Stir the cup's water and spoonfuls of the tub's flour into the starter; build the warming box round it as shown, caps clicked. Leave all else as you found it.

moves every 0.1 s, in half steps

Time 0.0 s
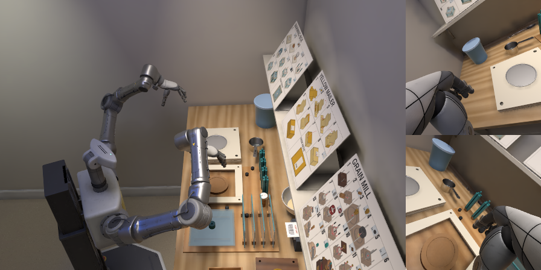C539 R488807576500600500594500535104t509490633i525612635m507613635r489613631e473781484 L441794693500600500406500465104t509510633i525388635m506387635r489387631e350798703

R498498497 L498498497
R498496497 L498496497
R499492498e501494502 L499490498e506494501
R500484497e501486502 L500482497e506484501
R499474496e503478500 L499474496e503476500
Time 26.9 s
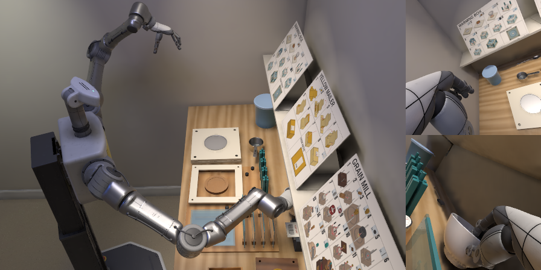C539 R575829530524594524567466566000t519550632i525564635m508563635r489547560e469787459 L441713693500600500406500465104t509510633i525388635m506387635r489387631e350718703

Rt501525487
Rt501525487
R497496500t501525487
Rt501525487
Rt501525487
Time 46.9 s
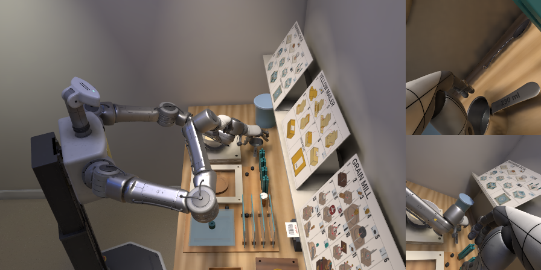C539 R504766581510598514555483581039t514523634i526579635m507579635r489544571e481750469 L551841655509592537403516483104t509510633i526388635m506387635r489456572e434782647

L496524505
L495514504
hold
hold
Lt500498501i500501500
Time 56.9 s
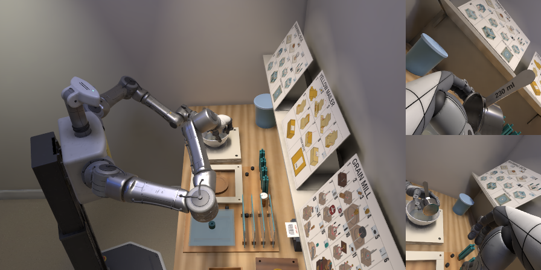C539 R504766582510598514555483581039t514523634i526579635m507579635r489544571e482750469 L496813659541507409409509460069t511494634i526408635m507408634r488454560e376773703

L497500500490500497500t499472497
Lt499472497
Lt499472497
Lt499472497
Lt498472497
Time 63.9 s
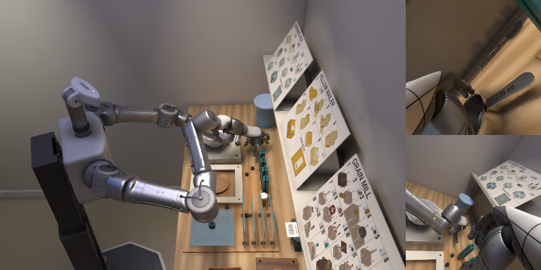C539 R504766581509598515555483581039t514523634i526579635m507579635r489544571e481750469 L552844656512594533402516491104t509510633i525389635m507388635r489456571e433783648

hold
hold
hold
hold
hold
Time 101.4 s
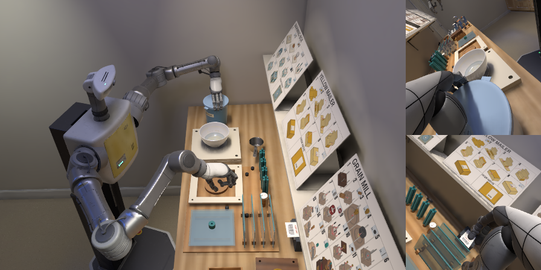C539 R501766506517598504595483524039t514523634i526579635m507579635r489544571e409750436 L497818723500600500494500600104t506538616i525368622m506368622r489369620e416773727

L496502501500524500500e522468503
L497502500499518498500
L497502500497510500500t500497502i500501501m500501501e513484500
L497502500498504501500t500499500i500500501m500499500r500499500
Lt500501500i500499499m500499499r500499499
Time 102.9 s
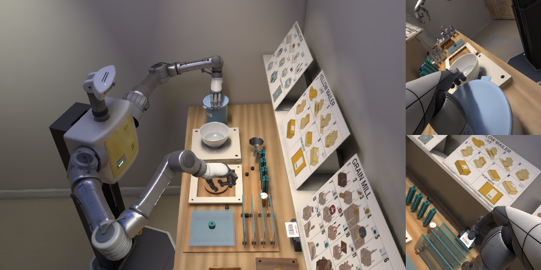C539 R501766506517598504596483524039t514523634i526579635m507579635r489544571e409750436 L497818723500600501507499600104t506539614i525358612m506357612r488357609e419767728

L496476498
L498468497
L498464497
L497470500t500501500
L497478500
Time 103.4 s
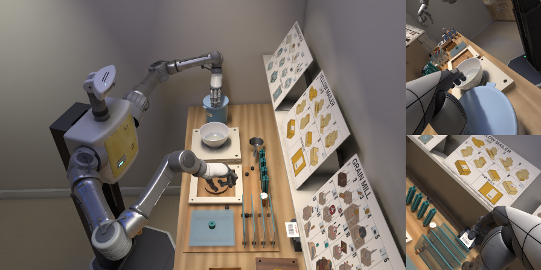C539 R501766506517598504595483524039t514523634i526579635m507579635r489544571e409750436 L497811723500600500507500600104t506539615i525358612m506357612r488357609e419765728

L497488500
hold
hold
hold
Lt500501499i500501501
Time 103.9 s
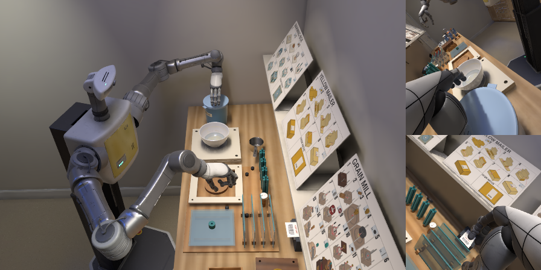C539 R501766506517599504595483524039t514523634i526579635m507579635r489544571e409750436 L497810723500600500507500600104t506538616i525358612m506357612r488357609e419764728

Lt500495504i500507509m500504505r500502501
Lt501485511i500516515m500510511r500507507
Lt502478515i500523518m500519517r500515514
Lt503477513i500523515m500520516r500526519
Lm500521512r500520514
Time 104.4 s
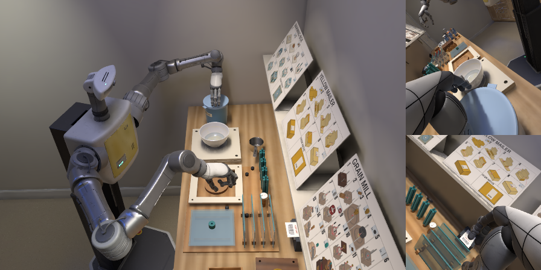C539 R501766506517599504595483524039t514523634i526579635m507579635r489544571e409750436 L497810723500600500507500600104t507522628i525375629m506370626r488367619e419764728

Li500508504m500513507r500511507
Lr500506504
hold
L505494494498498501500t501496501i500507501m500505500r500509502
L516490485498492504500t501493501i500510501m500508500r500510500
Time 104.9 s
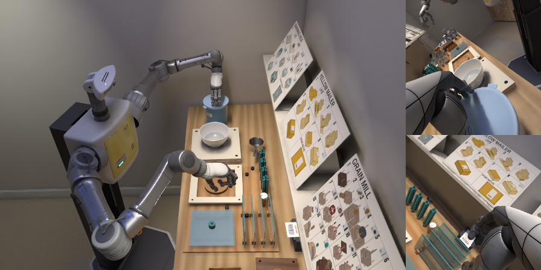C539 R501766506517598504595483524039t514523634i526579635m507579635r489544571e409750436 L498809723499600499506501600104t509510633i525389635m506388635r489387631e420764728

L532484473495486506500t501490501i500511500m500510500r500512500
L547482463492478509500t502490500i500510500m500511500r500511500
L557480453489472509500t502490500i500510500m500511500r500511500
L561482445488468507500t502490500i500511500m500511500r500511500e540490489
L562486439486466505500t502490500i500511500m500511500r500511500
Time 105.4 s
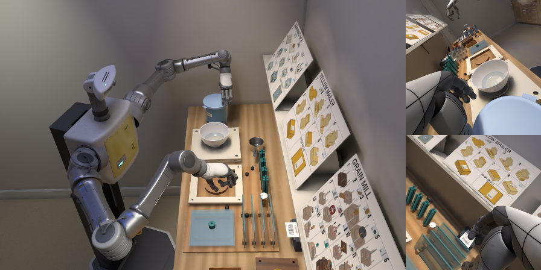C539 R501767506517599504596483524039t514523634i526579635m507579635r489544571e409750436 L509806713492599492488507599075t511496634i525405636m506403635r489404631e430761725

L557492440485464504500t502490500i500511500m500511500r500511500
L553498441484464502500t502490500i500511500m500511500r500511500
L551504442484464499500t502490500i500511500m500511500r500511500
L550508444485464497500t502490500i500511500m500511500r500511500e502524496
L550512444484464495500t502490500i500511500m500511500r500511500e502526496
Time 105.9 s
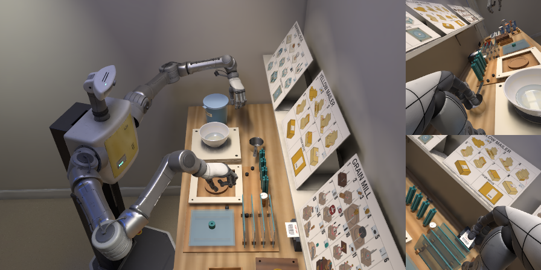C539 R501766506517599504596483524039t514523634i526579635m507579635r489544571e409750436 L527806695494597475453520586040t514479634i525424636m506422635r489423631e435765723

L551518442485464497500t502490500i500506500r500505500e504526495
L553524441485464497500t502491500i500505500m500505500r500505500
L557530440488462497500t500500499m500501500r500503500
L562536436489462499500t500494498i499506498m500504499
L566540436493464501500t500499501i500501500m500502500
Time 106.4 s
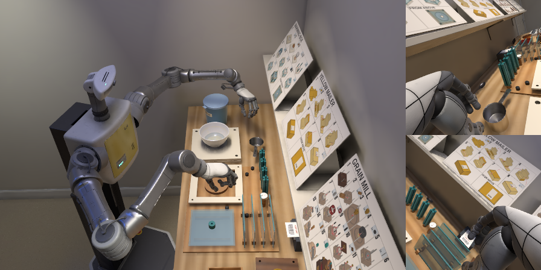C539 R501766506517599504596483524039t514523634i526579635m507579635r489544571e409750436 L543814679504593463427528563022t515470633i525433635m506430635r489431631e438772721

L571544435494464502500t500498501m500502500
L572546434497464502500t500502501
L574548435501466502500t500499500i500499500
L572548436504468502500
L571548435507468502500
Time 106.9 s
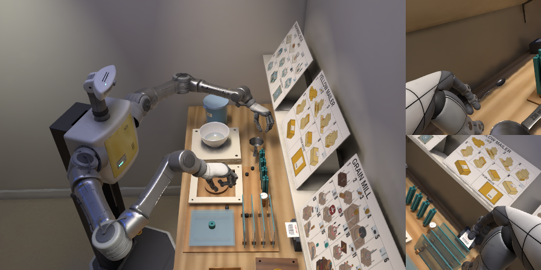C539 R501766506517599504596483524039t514523634i526579635m507579635r489544571e409750436 L562826663510592463411525539019t516468634i525433636m506432635r489432631e452777713

L572546434510470503500
L575546434512470506500
L578546437515470509500
L579542439517472512500
L572532446517474515500
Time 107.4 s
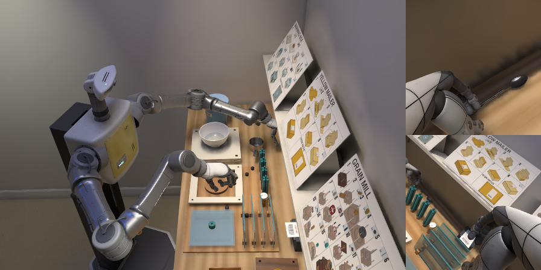C539 R501766506517599504596483524039t514523634i526579635m507579635r489544571e409750436 L583839647510596475402514515018t516467634i525432635m506432635r489432631e472791690

L558522457517480515500
L541512471514486512500
L526506482510490510500
L513502490506494505500
L502498493
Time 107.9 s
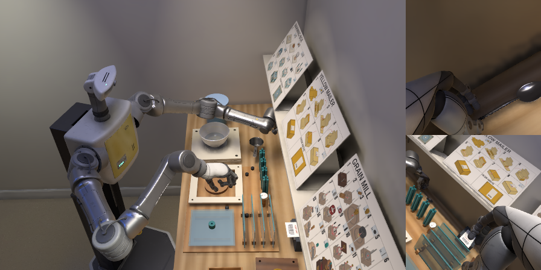C539 R501766506517599504595483524039t514523634i526579635m507579635r489544571e409750436 L596845639500599487400500502018t516467634i525432635m506432635r489432631e485791670

L499496498502498499500
hold
hold
L496510498
L497522500
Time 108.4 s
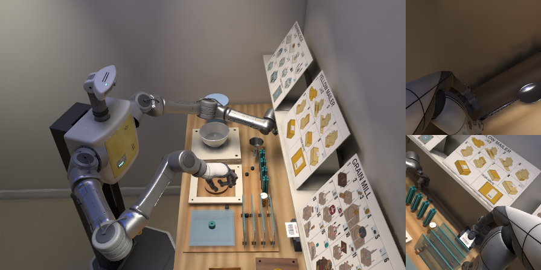C539 R501766506517598504596483524039t514523634i526579635m507579635r489544571e409750436 L596846639500599488400500501018t516467634i525432635m506432635r489432631e485791670

L497528500
L496526498
hold
L496504501
L496504501
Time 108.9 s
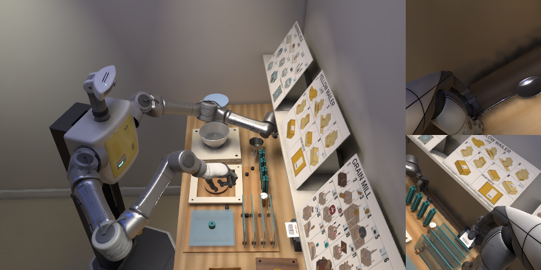C539 R501766505517598504595483524039t514523634i526579635m507579635r489544571e409750436 L597850639501599488400501501018t516467634i525432635m506433635r489432631e485793668

hold
hold
L496500501
L496498501t500498500i500502500m500500501r500502500
L496498501t501495500i500505500m500504501r500505500
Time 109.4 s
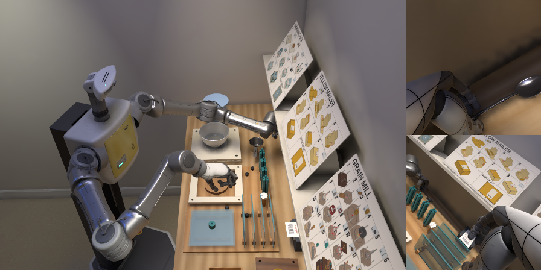C539 R501767506517598504595483524039t514523634i526579635m507579635r489544571e409750436 L597850639500599488400501501018t516466634i525433636m506433635r489432631e485793668

Li500505500r500505500
Lt501495500i500506500m500505500r500505500
Lt501496500i500506500m500505500r500505500
Lt501496500i500506500m500505500r500505500
Lt500498500i500503500m500505500r500505500
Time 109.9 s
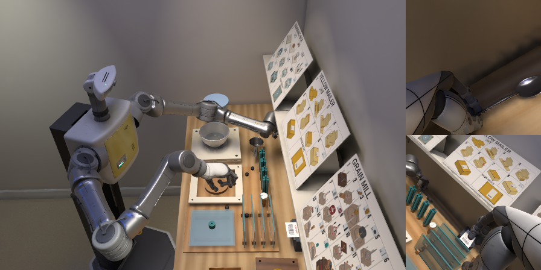C539 R501766506517598504595483524039t514523634i526579635m507579635r489544571e409750436 L597850639500599488400500501005t517461635i525440636m506439635r489440632e485793668

Lt500501500i500500499m500505500r500505500
Lt501494498i499504498m500500499r500501500
Lt501488496i499506498m500500499r500502499
Lt502483495i498508498m500500499r500502499
Lt502485495m500502499r500502499
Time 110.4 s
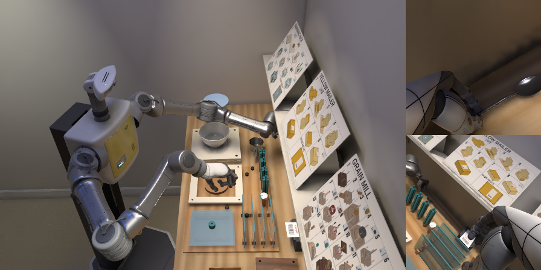C539 R501766506517598504595483524039t514523634i526579635m507579635r489544571e409750436 L596850639500599488400500501003t517460634i525442636m506441635r489442632e485793668

Lt501486496i498509497
Lt501487495
Lt501487495
Lt501487495
Lt501487496
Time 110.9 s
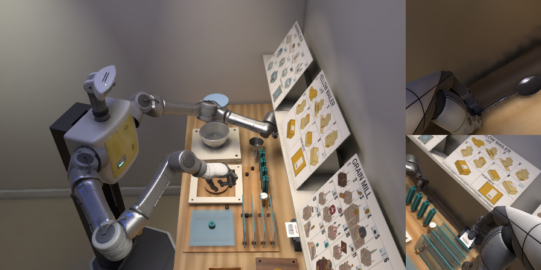C539 R501766506517598504595483524039t514523634i526579635m507579635r489544571e409750436 L596850639500599488400500501002t517460634i525442636m507441634r489442632e485793668

Lt501487496
Lt501487496
Lt501486496
Lt501486496
L497496500t501484495i499510496
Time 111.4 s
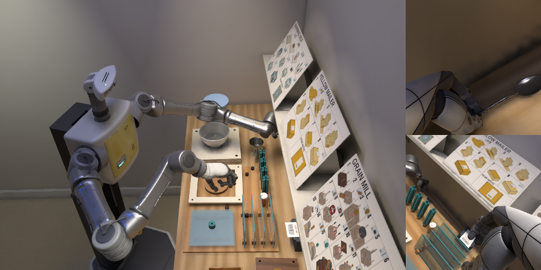C539 R501766506517598504595483524039t514523634i526579635m507579635r489544571e409750436 L596850639500599488400500501002t517460634i525442636m507441634r489442632e485793668

L497484500t502479492i498513495m500504499r500503499
L497472500t502479491i498513494
L497468500500500500500t502478491i497514494m499505498
L496474498t502478492
L496484498t502478492r500504498
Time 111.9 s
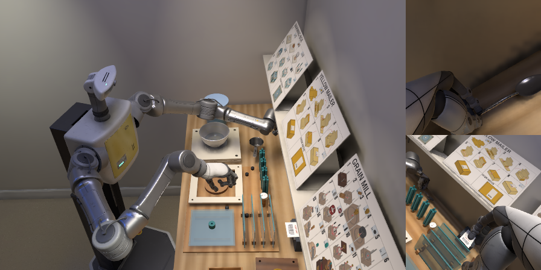C539 R501766506517599504595483524039t514523634i526579635m507579635r489544571e409750436 L596846639500599488400500501002t517459634i526442636m506441635r488442632e485791670

Lt502478492m500504498
Lt502478491
Lt502478491r500502499
Lt502478491
Lt502478492i496515494
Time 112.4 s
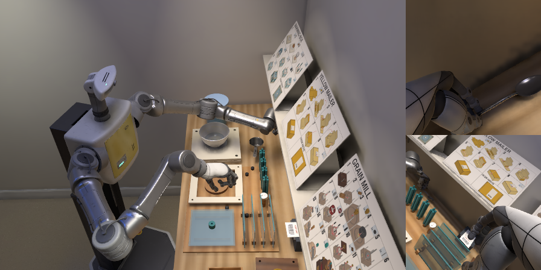C539 R501766506517599504596483524039t514523634i526579635m507579635r489544571e409750436 L596845639500599488400500501002t517459634i526442636m506441635r488442631e485791670

L494496499t502478492
Lt502478492
Lt502478491
Lt502478491
Lt502478491
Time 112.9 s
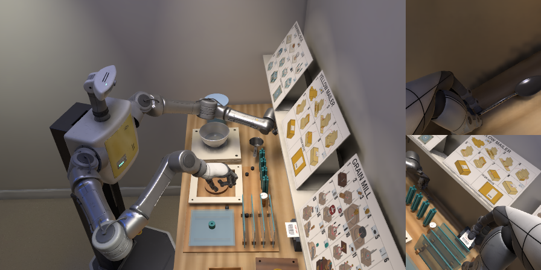C539 R501766506517599504595483524039t514523634i526579635m507579635r489544571e409750436 L596845639500599488400500501002t517459634i525442636m506441635r488442631e485791670

Lt502479491
L492496503500504500500t501479491
L489498511499508498500t501479491
L483502524498516497500t501479492
L474504535498522497500t501479492
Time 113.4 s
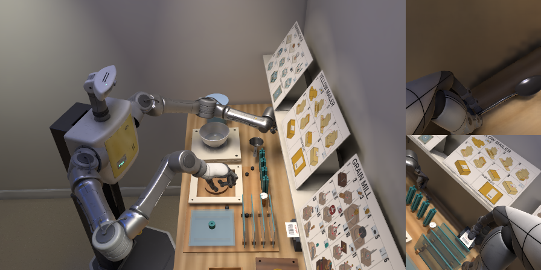C539 R501766506517598504595483524039t514523634i526579635m507579635r489544571e409750436 L595845642500599487400501507002t517459634i525442636m506441635r488442631e483791674

L466502541495528496500t501479492
L457498546492532496500t501478492
L448490548491534495500t501478492
L439480545489534496500t501478492i497515493e462478562
L428468538489534496500t501478492e458470566
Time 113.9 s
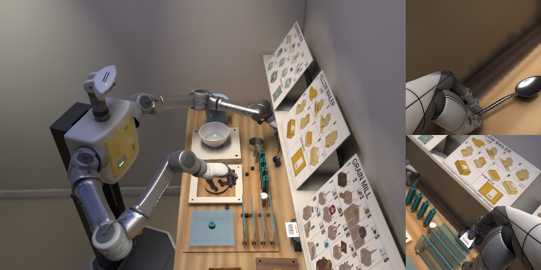C539 R501766506517599504595483524039t514523634i526579635m507579635r489544571e409750436 L583844653500598481407507536002t517460634i525442636m506441635r488442631e473788690

L417456529488532497500t501478492e450472566
L411448519486530498500t501478492m500503499
L409444507484526499500t501478492
L411442496487522500500t501478492
L409442487488522501500t501478492
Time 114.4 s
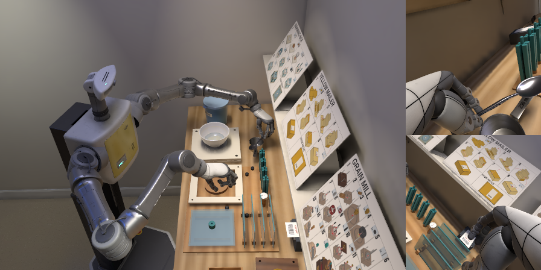C539 R501766506517598504595483524039t514523634i526579635m507579635r489544571e409750436 L562833658498596472418515555002t517460635i526443636m506441635r488442631e457779709

L408448480491524502500t501478491
L408460473497530502500t501478491
L416476467501534502500t501478491m500504498
L428494462506534501500t501478491
L438506462510536500500t501478492
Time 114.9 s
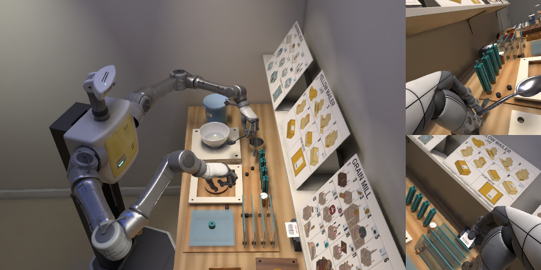C539 R501766506517598504595483524039t514523634i526579635m507579635r489544571e409750436 L539823651492595472435517574002t517460634i526442636m507441635r488442631e447772717

L443514463511536501500t501478492e511500494
L445518462511534501500t501478492
L442516461512534499500t501478492
L438514459512534499500t501478491i496515493
L435510462510534500500t501478491
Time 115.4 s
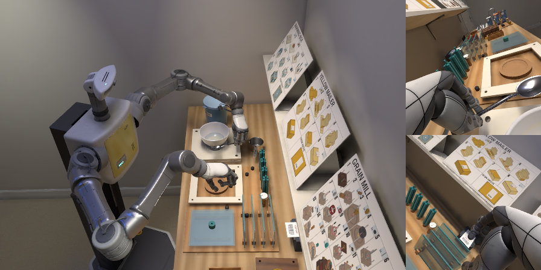C539 R501767506517599504596483524039t514523634i526579635m507579635r489544571e409750436 L524828642486598486463508592002t517460635i526443636m507441635r488442631e448772716

L437510465509536498500t501478491
L443512469509534498500t501479492r501502499
L456512476507530499500t501479492i497516493
L472514484506528498500t501479492
L485512491504522499500t501479492
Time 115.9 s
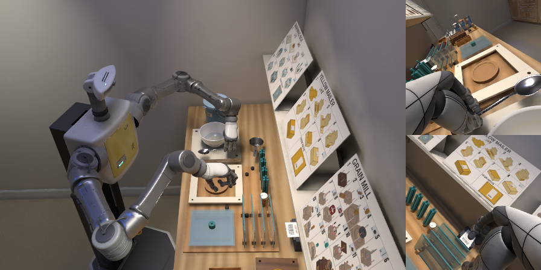C539 R501766506517599504596483524039t514523634i526579635m507579635r489544571e409750436 L509833634487599500495499600002t517459634i523442636m507441635r489443631e451774714

L492510496503514500500t501479492r500501500
L496506498503508500500t501479492
Lt501479492
Lt500479492
Lt500479492r500502499
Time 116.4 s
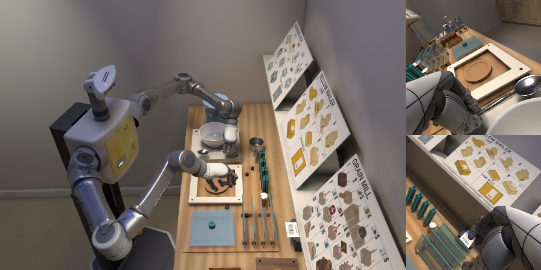C539 R501766506517599504595483524039t514523634i526579635m507579635r489544571e409750436 L509835634486599503503497600002t517459634i523442636m507441635r489442631e453776713

Lt500479492
L497506500502500499500t500479492
L494522499504500499500t500479492r500501500
L494530499507500499500t500479492
L496528498507500499500t500479492
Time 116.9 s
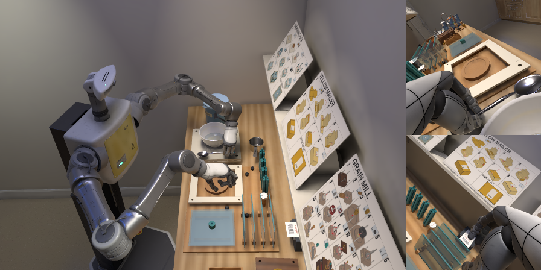C539 R501766506517599504596483524039t514523634i526579635m507579635r489544571e409750436 L508838634487599505503495600002t517459634i523442636m507441635r489443631e453777712

L496520498t500479492
Lt500479492
Lt500489496i500508497m500502499
Lt500501500i500501500m500501500r500501500
Li500499500m500499500r500499500
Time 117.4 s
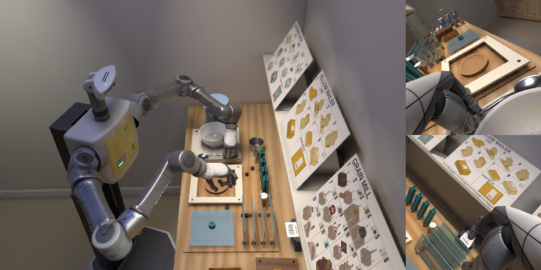C539 R501766506517598504595483524039t514523634i526579635m507579635r489544571e409750436 L508842634487599508503493600003t517460634i524441636m507441635r489443631e453779712

hold
Lt500499500i499499500m500498500r500498500
Lt500500499i499499500m500498500r500498500
Lt499504500i499495500m500495500r500494500
Lt499508499i501490499m500492500r500491500
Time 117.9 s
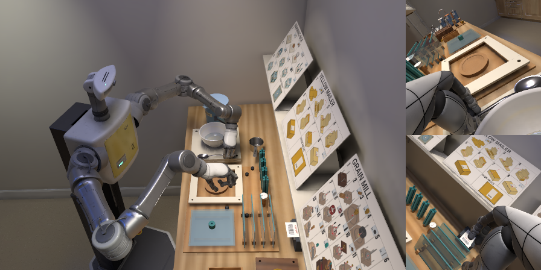C539 R501766506517599504596483524039t514523634i526579635m507579635r489544571e409750436 L508842634487599508503493600008t516462634i522439636m507438635r489439631e453779712

Lt499507500m500492500r500490500
Li502495500
Lt500501500
hold
hold
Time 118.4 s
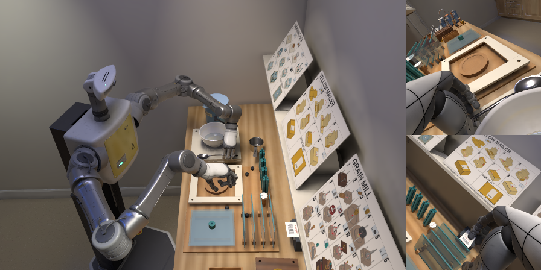C539 R501766506517599504595483524039t514523634i526579635m507579635r489544571e409750436 L508842634487599508503493600022t515469634i524430636m507430635r489430631e453779712

hold
hold
hold
hold
L498500501
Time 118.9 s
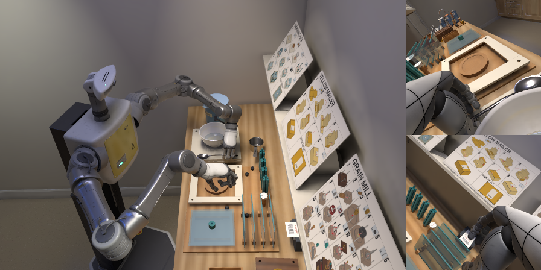C539 R501766506517599504595483524039t514523634i526579635m507579635r489544571e409750436 L508842634487599508503493600022t515469634i524431636m507430635r489430631e453779712

hold
hold
hold
L499478498
L499458496
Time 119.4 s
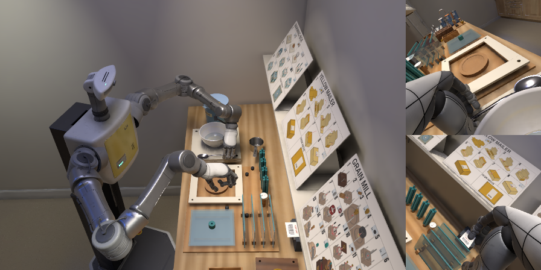C539 R501766506517599504596483524039t514523634i526579635m507579635r489544571e409750436 L508840634487599508503493600022t515469634i524431636m507430635r489430631e453778712

L499438493500498500500
L497422487501494502500
L495412474504488502500
L492406458505482504500
L491408446506480505500
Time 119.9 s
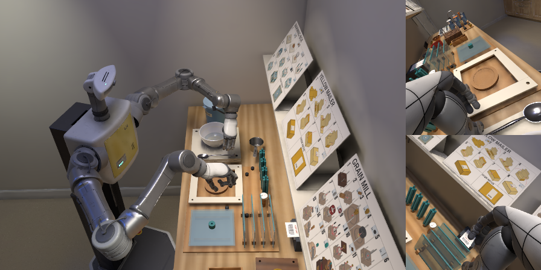C539 R501766506517599504596483524039t514523634i526579635m507579635r489544571e409750436 L508822630485599509496491599022t515469634i524431636m507430635r489430631e456768712

L489412437505480504500
L487416431505480504500
L485418428505478504500
L484420427505478504500
L482422425507478502500
